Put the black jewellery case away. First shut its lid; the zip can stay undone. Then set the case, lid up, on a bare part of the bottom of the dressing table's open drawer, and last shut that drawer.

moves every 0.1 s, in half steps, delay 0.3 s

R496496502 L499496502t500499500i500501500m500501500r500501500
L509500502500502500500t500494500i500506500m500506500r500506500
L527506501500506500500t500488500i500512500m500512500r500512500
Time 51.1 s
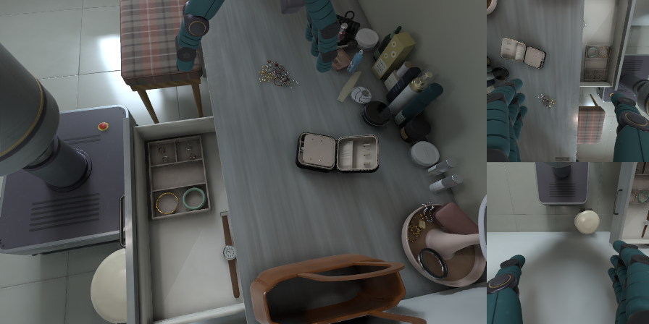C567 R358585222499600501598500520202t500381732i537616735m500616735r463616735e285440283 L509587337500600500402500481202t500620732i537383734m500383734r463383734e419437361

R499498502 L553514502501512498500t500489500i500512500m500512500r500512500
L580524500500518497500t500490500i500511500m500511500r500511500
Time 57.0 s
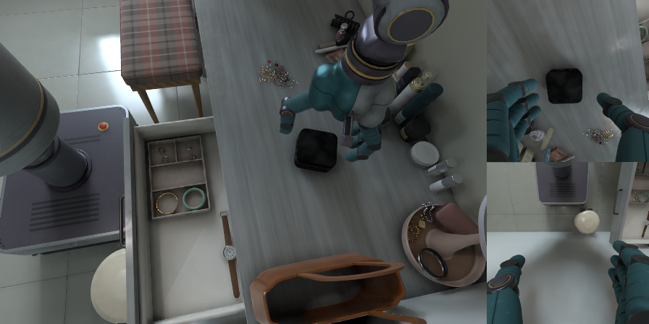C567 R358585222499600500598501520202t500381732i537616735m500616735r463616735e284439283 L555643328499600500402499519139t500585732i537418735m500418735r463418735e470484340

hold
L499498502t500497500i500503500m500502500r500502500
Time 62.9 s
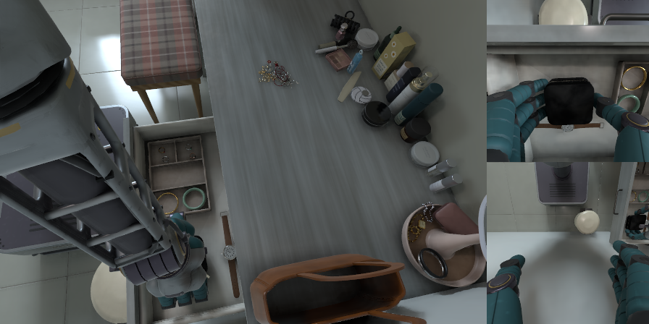C567 R358585222499600500598500520202t500381732i537616735m500616735r463616735e284439283 L472689257499600500481500598096t500566732i537443734m500442734r463444734e455497288

hold
hold
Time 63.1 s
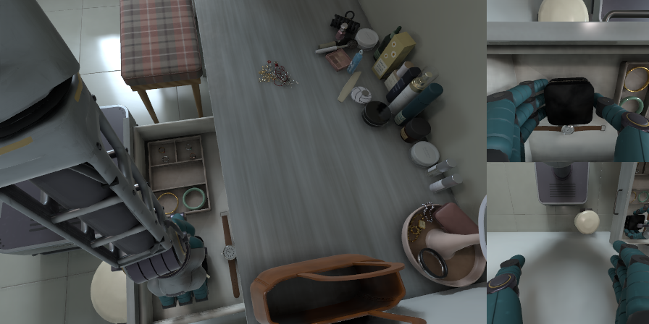C567 R358585222499600501598500519202t500381732i537616735m500616735r463616735e284439283 L472691257499600500481500598096t500566732i537443734m500442734r463444734e455499288

hold
Lt500490499i500506499m500507499r500506499
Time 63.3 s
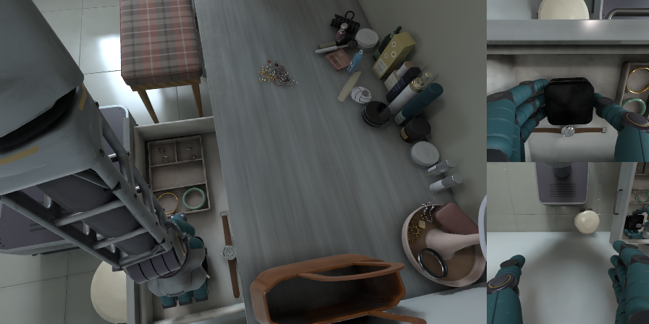C567 R358585222499600501598500519202t500381732i537616735m500616735r463616735e284439283 L472693257499600500481500598096t500566732i537443734m500442734r463444734e455500287

L499494502t500497500i500502500m500502500r500502500
L499492502t500501500i500499500m500499500r500499500
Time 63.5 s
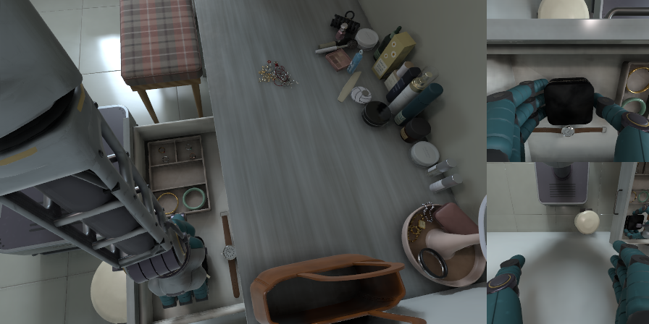C567 R358585222499600501598501519202t500381732i537616735m500616735r463616735e285439283 L472693257500600500481500598096t500566731i537443734m500442734r463444734e455500287

L499490502t500501500i500498500m500498500r500498500
L497478500t500501500i500498500m500498500r500498500
L497464500t500502500i500497500m500497500r500497500
L497448500t500506500i500493500m500493500r500493500
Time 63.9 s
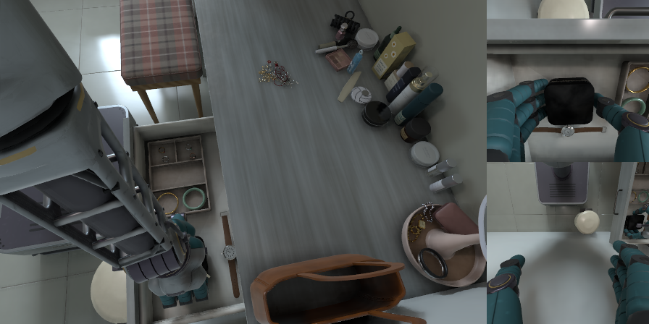C567 R358585222499600501598501519202t500381732i537616735m500616735r463616735e285439283 L472692257500600500481500598098t500568732i537443734m500442734r463443734e455499287

L497438503t500511500i500486500m500488500r500486500
L499424502t500508500
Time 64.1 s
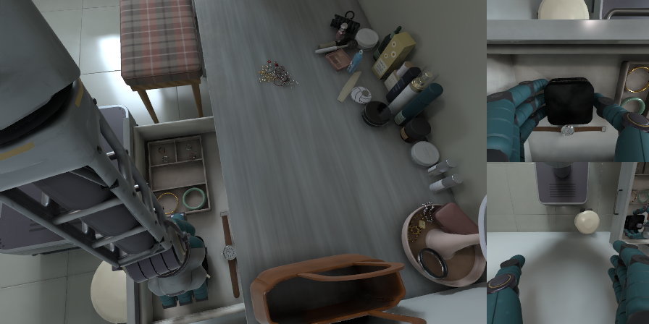C567 R358585222499600501598501519202t500381732i537616735m500616735r463616735e285439283 L472691257500600500481500598100t500568732i537442734m500440734r463442734e455498287

L500412500t500503500m500493500
L498408499t500499500
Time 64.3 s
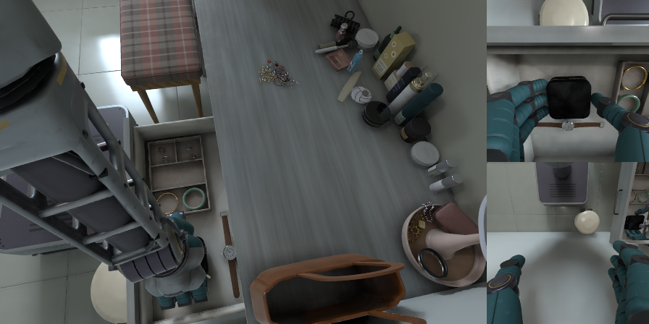C567 R358585222499600501598501519202t500381732i537616735m500616735r463616735e285439283 L472686257500600499481501598104t500570732i537439734m500438734r463440734e454494289

L497416500
L497436500
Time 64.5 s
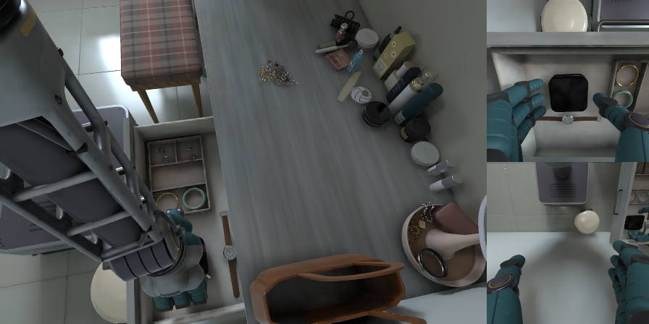C567 R358585222499600501598501519202t500381732i537616735m500616735r463616735e285439283 L472679257500600499481501598118t500577732i537430735m500430734r463430735e452488292

L497458500
L497478500
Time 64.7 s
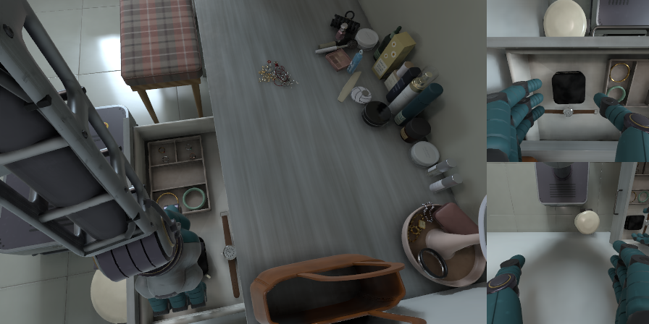C567 R358585222499600501598501519202t500381732i537616735m500616735r463616735e285439283 L472670257500600499481501598121t500577732i537428734m500428734r463428734e450480297

hold
hold
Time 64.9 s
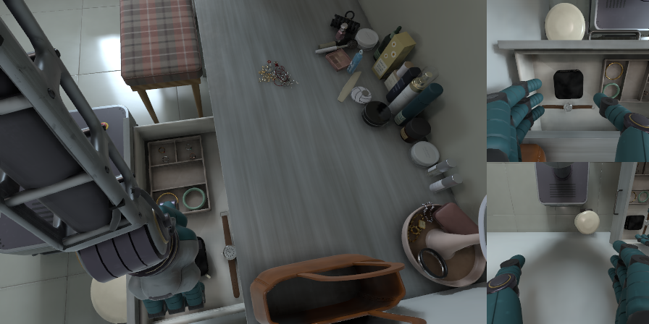C567 R358585222499600501598501519202t500381732i537616735m500616735r463616735e285439283 L472663257500600499481501598120t500576732i537428734m500428734r463428734e448475300

L499498502
hold
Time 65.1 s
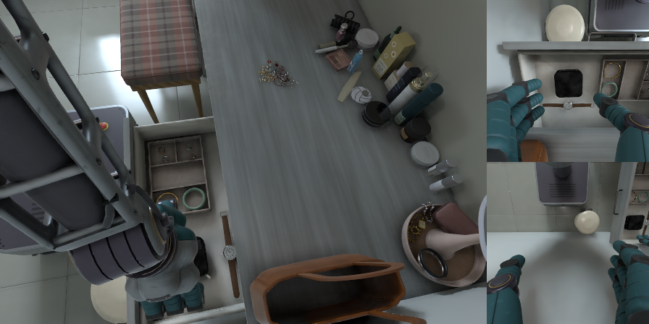C567 R358585222499600501598501519202t500381732i537616735m500616735r463616735e285439283 L471660257500600499481501598120t500576732i537428734m500427734r463428734e447474301

hold
L481494510503500500500
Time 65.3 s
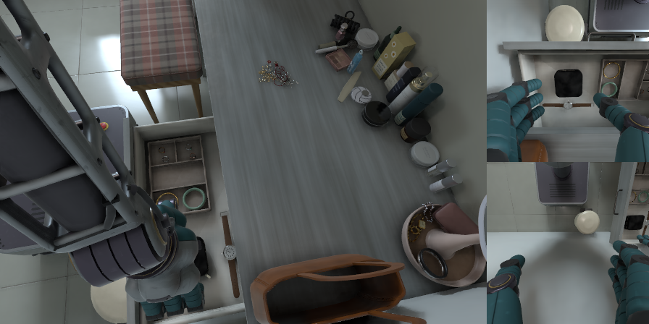C567 R358585222499600501598501520202t500381732i537616735m500616735r463616735e285439283 L472660257500600499481500598120t500576732i537428734m500427734r463428734e448474302

L461492520504500498500
L432490533507500498500
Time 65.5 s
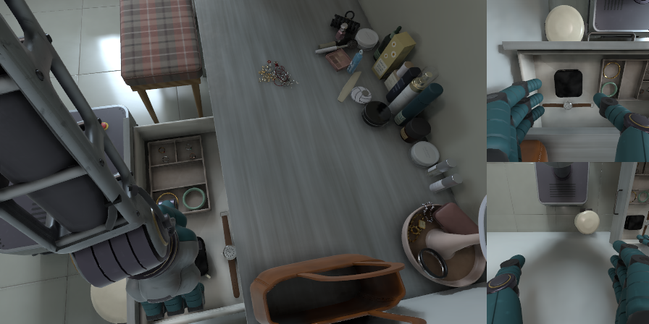C567 R358585222499600501598501520202t500381732i537616735m500616735r463616735e285439283 L472661257500600500481500598120t500576732i537428734m500427734r463428734e448474302

L412488542507500498500
L398486549510500498500e442474466
